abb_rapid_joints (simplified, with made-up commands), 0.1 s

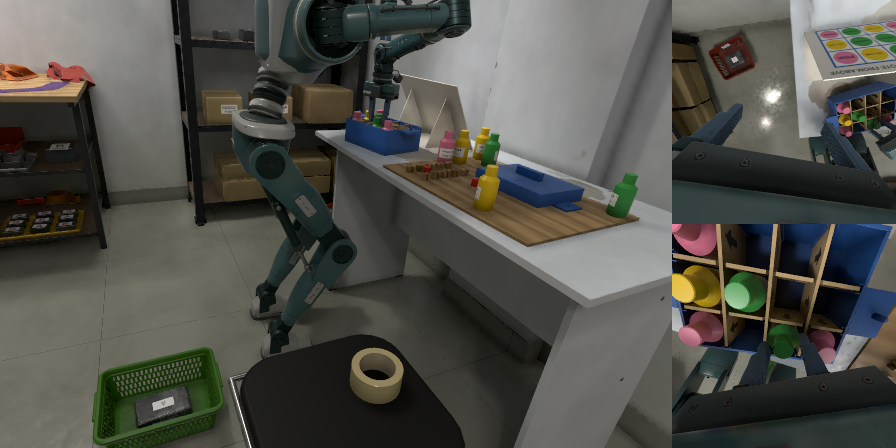R joints 99 15 -112 118 -91 68 64, 311 -10 854, 0 1 -100, 63 -78 -1, 40. L joints 136 51 -125 83 -64 96 10, 482 351 1108, 1 0 -100, -26 -97 0, 110. Torso joints 354. Base. Camera -321 -1284 1119, 33 84 -43, 94 -34 7
T_ROB_R: MoveAbsJ [99.3,14.5,-111.7,118.5,-91.0,68.3,63.6], v10, fine, tool0;
T_ROB_R: g_MoveTo 39.9;
T_ROB_L: MoveAbsJ [136.0,51.0,-124.8,82.6,-63.7,96.2,9.8], v10, fine, tool0;
T_ROB_L: g_MoveTo 110.0;
Set_torso [354.1];
Set_base [0.0,0.0,0.0];

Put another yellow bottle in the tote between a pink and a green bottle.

T_ROB_R: MoveAbsJ [100.2,14.9,-111.0,118.8,-89.9,68.8,63.3], v40, fine, tool0;
T_ROB_L: MoveAbsJ [136.0,51.0,-124.8,82.8,-63.7,96.1,9.8], v10, fine, tool0;
Set_torso [355.1];
